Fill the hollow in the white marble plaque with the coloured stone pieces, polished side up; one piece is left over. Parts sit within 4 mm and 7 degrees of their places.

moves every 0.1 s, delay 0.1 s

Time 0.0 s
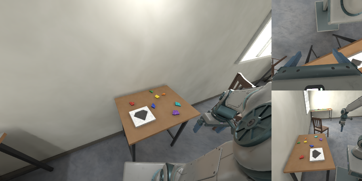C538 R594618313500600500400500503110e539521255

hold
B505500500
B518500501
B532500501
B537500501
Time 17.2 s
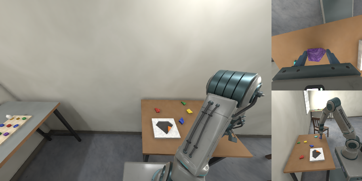C538 R628658324500600500401500513066e570538304

R438499516499462500500
R433500518499460501500
R432500518500459501500
R432499518500459501500
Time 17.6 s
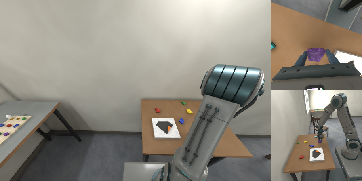C538 R601658331500600500409500458066e558531298

R433500518500459500500
R434501518500459500500
R439504516500462501500
R447507514500468501500
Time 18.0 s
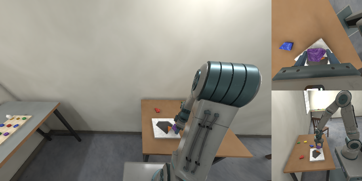C538 R573658339501600500450500414066e548528294

R463509510500478501500
R478508506500487501500
R491505503501494500500
R498503501
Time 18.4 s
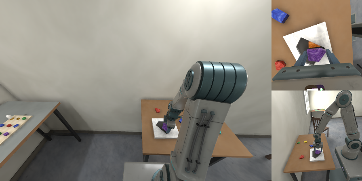C538 R558662343500600500477500403066e545529297

R500501500500500500500
hold
hold
hold
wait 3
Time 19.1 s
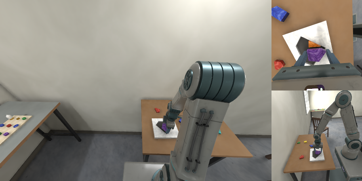C538 R558662343500600500477500403066e545529298

R500501500
R501503499
R501504499
R500504500
R500503500
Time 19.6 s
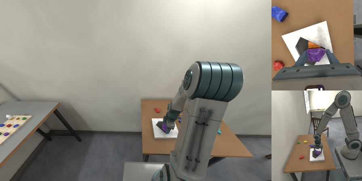C538 R559664343500600500477500403066e545529299

R500503500
R501503499
R501503500
R500502500
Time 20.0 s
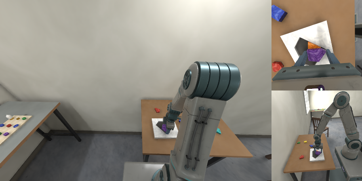C538 R559665343500600500477500403066e546530300

R500502500
R500503499
R500504499
R500504499
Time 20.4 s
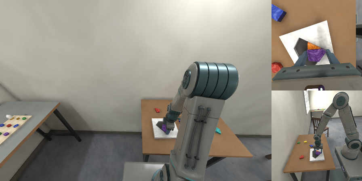C538 R559666343500600500477500403066e546531301

R500503499
hold
R500500499
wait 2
R500500499500500500510
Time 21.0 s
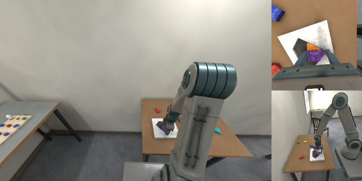C538 R559667342500600500477500403066e546531302

R500500499500500500505
R500500500
hold
hold
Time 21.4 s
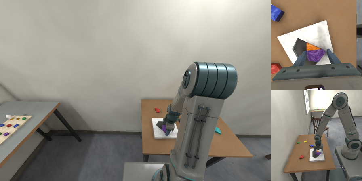C538 R559667342500600500477500403071e546531302

hold
R500496500
R500491500
R500483501500501500500
R500478504500503500488
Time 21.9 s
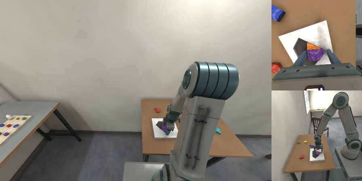C538 R559666342500600500477500403071e546530300

R498482516500510500500
R497489531500519500500e490504512
R495496549499530500500
R493499560500538500500
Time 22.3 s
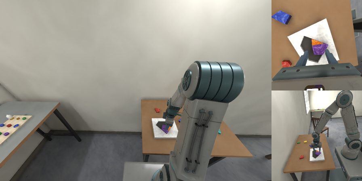C538 R558658349500600500463500407059e543529299

R492501566500541500500
R492502567501541500500
R493506562501539500500
R494509553501534500500
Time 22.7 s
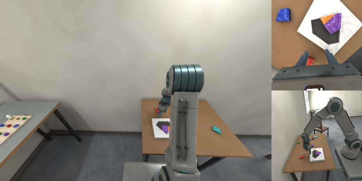C538 R555659379500600500414500448059e536541320

R496511537501524500500
R498510522501514500500
R499507509500506500500
hold
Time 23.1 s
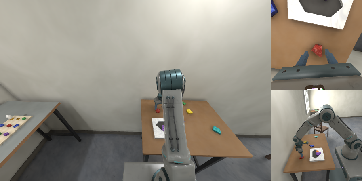C538 R553663393500600500403500476059e533548327

R501501500
R501500500501500500500
hold
hold
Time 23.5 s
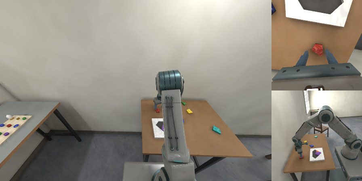C538 R553664394500600500403500478059e533549329

hold
R500504500
R499510500500501500500
R499515500
R499516500
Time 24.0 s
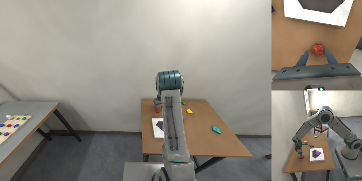C538 R553665394500600500402500478059e533550329

R500512500
R500506500
R500502500
R500501500
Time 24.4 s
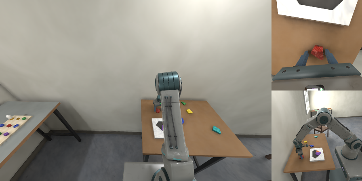C538 R553670394500600500402500479059e533552332

hold
hold
R500500500500500500481
hold
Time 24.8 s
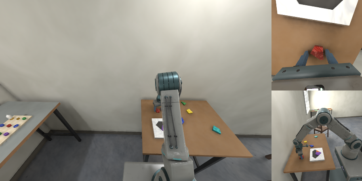C538 R553671394500600500402500479054e534552332

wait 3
R500500500500500500495
hold
hold
R500495500
R500489500
R500479500
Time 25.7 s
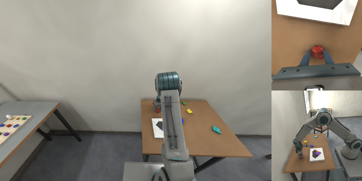C538 R553670394500600500402500479044e533552331

R501472498500501500500
R503474492500502500500
R507481483500504500500e498486484
R514489469500508500500
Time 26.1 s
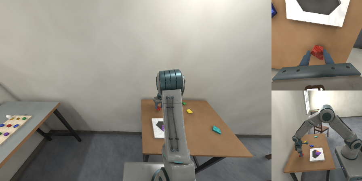C538 R553660393500600500402500480044e533547326

R520496455500511500500
R524499445499513500500
R526501443499514501500
R524504447500513500500
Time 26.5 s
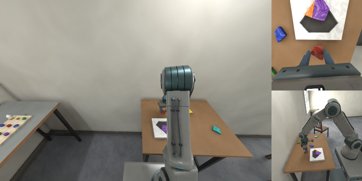C538 R561658375500600500400500495044e535539316

R520508453500511500500
R514509467499508500500
R508508481499505500500
R504506492
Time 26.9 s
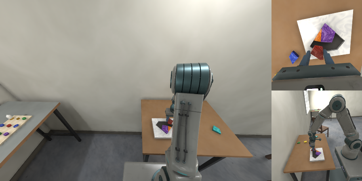C538 R570661355500600500401500512044e540534308

R501503498
R500501500
hold
hold
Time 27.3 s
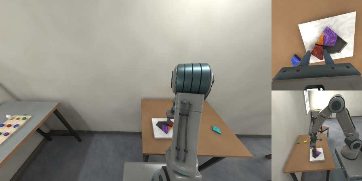C538 R570662354500600500401500513044e540534309

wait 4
R500500500
R499501501500501500500
R498502501
R498503501
R499503500
